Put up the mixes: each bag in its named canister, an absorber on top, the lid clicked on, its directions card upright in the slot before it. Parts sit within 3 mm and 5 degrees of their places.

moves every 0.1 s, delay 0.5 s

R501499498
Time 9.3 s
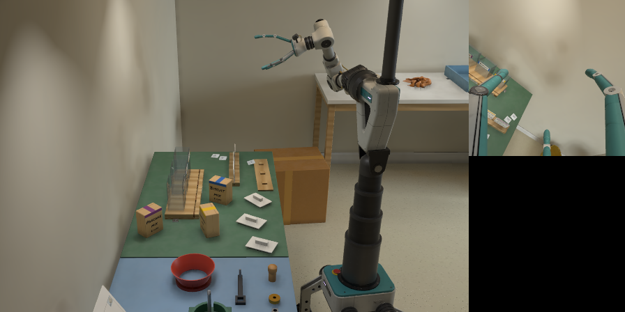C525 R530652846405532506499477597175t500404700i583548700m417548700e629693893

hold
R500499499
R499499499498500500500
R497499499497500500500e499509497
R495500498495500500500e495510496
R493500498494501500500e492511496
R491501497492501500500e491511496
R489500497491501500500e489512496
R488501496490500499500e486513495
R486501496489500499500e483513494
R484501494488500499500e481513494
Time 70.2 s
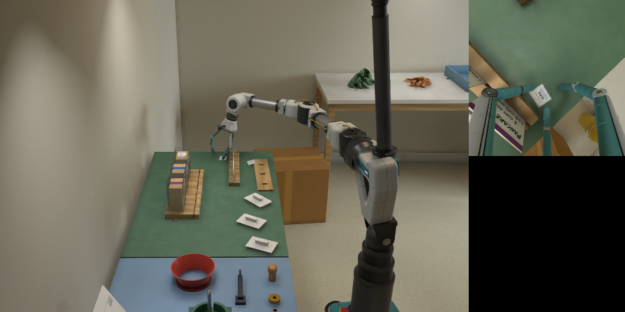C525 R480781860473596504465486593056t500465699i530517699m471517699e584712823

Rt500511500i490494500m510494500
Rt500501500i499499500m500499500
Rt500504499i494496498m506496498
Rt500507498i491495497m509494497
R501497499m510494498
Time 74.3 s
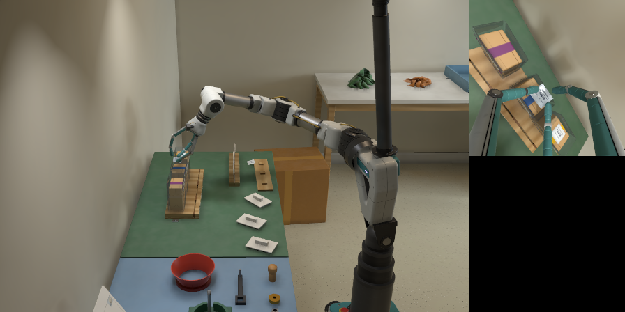C525 R435739766444583500458472587033t500475699i517510698m480514699e553701804

R502513500500501498500
R502511499
R501509499
hold
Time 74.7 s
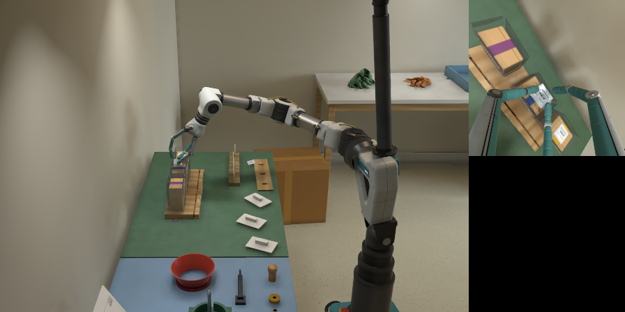C525 R435742766448586501459474587033t500475699i517510698m480514699e552701803

R501503499
hold
hold
hold
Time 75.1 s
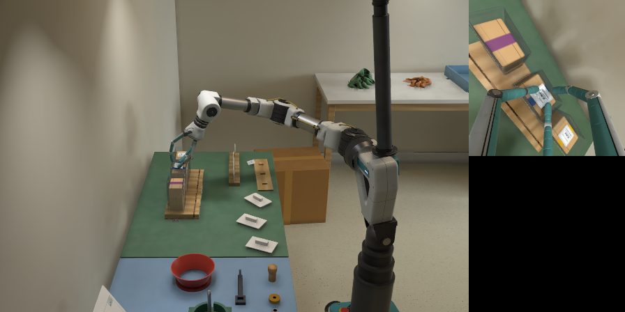C525 R436747767450587501459475588033t500475699i517510698m480514699e551702803

hold
Ri501501500m502496499
Rt500500499i504502501m499498500
Rt500497500i507504501m496500500
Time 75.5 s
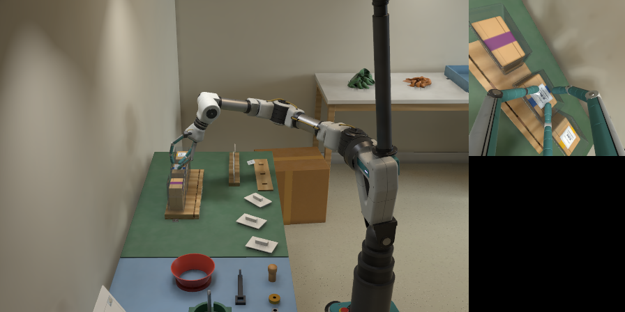C525 R436748767450587501459475588033t500475699i517510698m480514699e551703803

Rt500496501i507504501m495501501
Ri505503500
Rm498501500
R502497499
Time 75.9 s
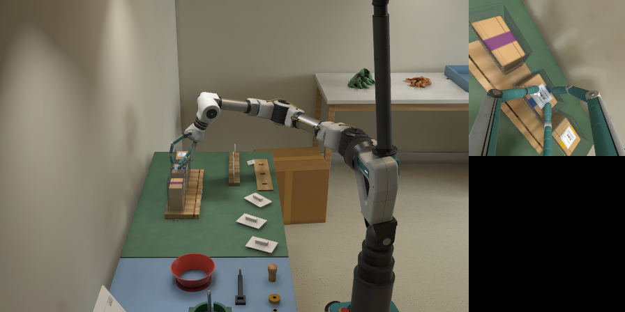C525 R436748767450587501459475588035t500475699i518511699m480514699e551703803

R502495499
R502491499t500500499m499500500
R501485499
R501479499
R501475499
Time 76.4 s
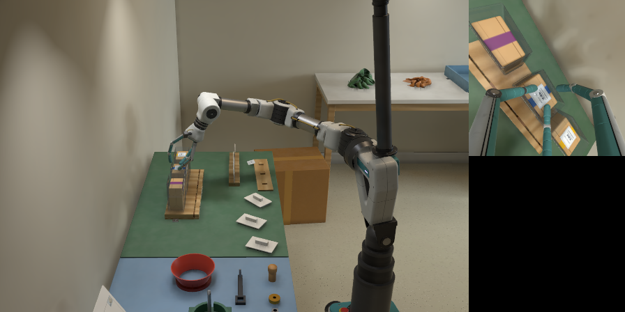C525 R435748767450587501459475588045t500471700i525515699m476515700e551703803

R501476499
hold
hold
hold
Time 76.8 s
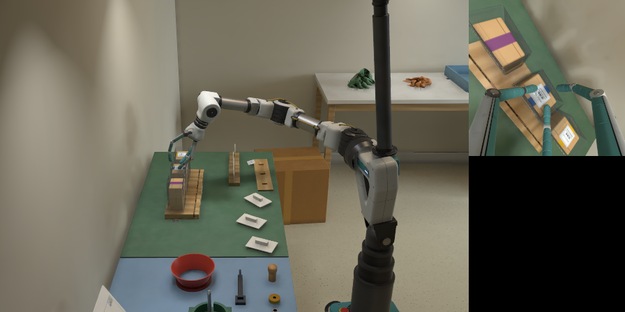C525 R436745767450587501459475588046t500471699i525515699m475515699e551702802

hold
hold
R508496504t500495500i504502500m495502500
R515494510500499501500
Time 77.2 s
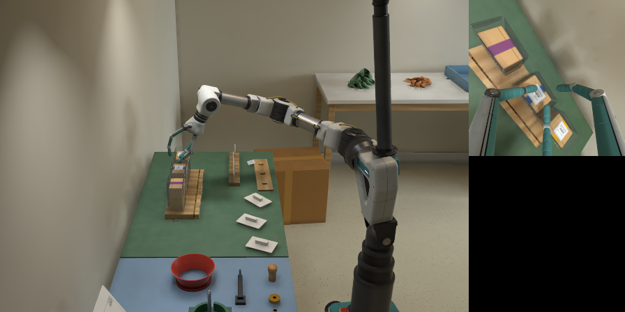C525 R436739767450587501459475588046t500471699i525515699m475515699e550700801

R528495522
R538499531500498502500m499501500
R548504540500497502500
R553508544499497503500
R556510547499497503500
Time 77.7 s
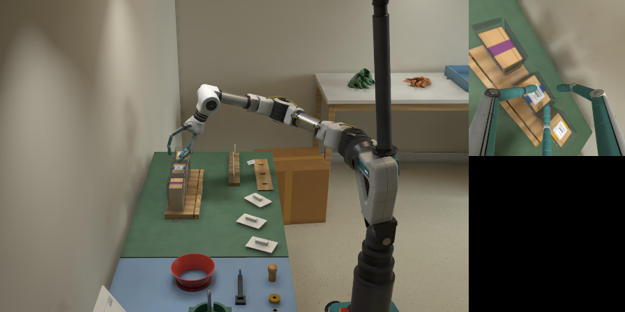C525 R437739768450587501459475588053t500467699i528516699m471516699e552700803

R557512547499497502500
R557514547499497502500
R557515546499497502500
R556515547499497503500
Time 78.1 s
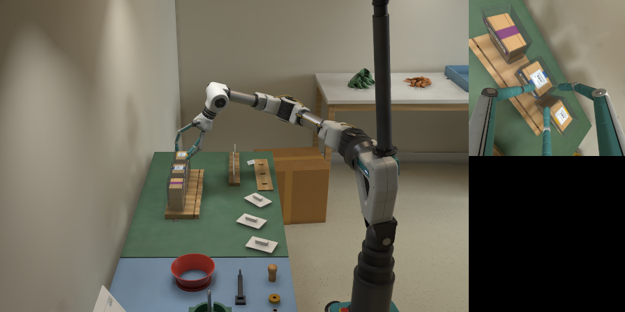C525 R447739777448585500458474587055t500466699i529517699m470517699e566703814

R556515547500497503500e572510516
R556516547500497502500e571511511
R556517546500497502500e570513506
R555518546499497502500
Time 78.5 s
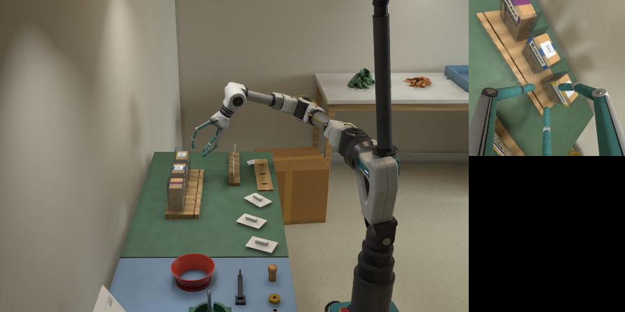C525 R464743792445584498456474586055t500466699i529517699m470517699e588707824

R555519546499497503500
R555521547499497503500
R555521547499497503500e561512491
R554522547499497503500e556514489
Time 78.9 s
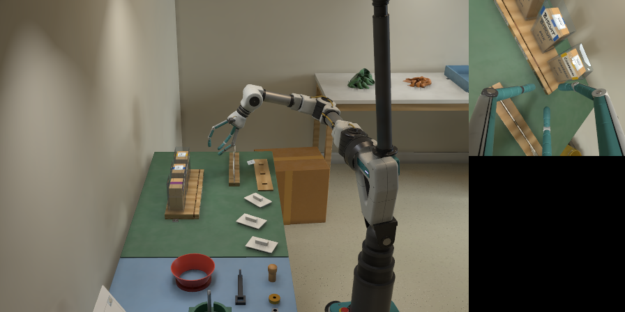C525 R481748808443582496454472584055t500466699i529517699m470517699e610710829

R553523547e548517488
R549524545500497502500e543519487
R545526541500497502500
R534525532500498502500
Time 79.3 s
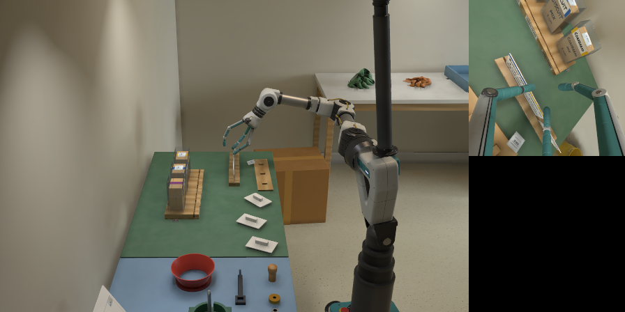C525 R498755822440580493452472583055t500466699i529517699m470517699e632713828

R523521522
R513514512500499501500
hold
hold
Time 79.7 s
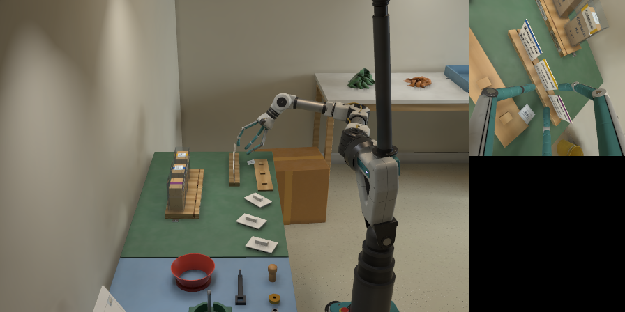C525 R514762837438578491451471582055t500466699i529517699m470517699e646718824

hold
hold
R496507498
R492516498
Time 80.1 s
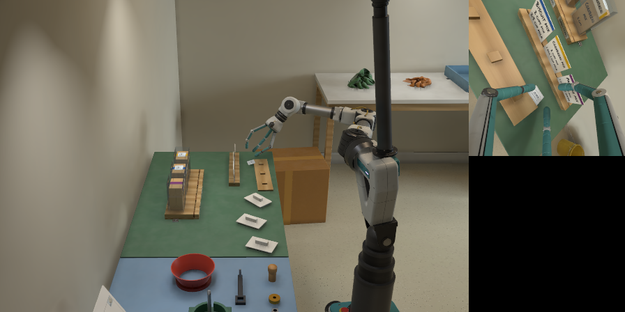C525 R521769845437577489450470581055t500466699i529517699m470517699e651721822

R489522497500499500500
R488523498
R491520498
R493516498
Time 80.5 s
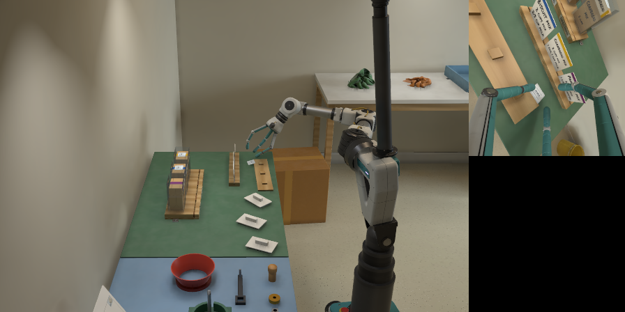C525 R521770845437577489450470581055t500466699i529517699m470517699e651721822

R496509498
hold
hold
hold
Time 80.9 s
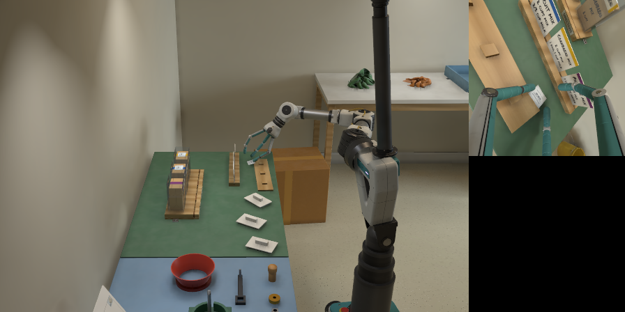C525 R517777845437577489449470581055t500466699i529517699m470517699e648722823

hold
Rt500505500i495497500m505497500
Rt500510500i491495500m510494500
Rt500511500i490495500m510494500
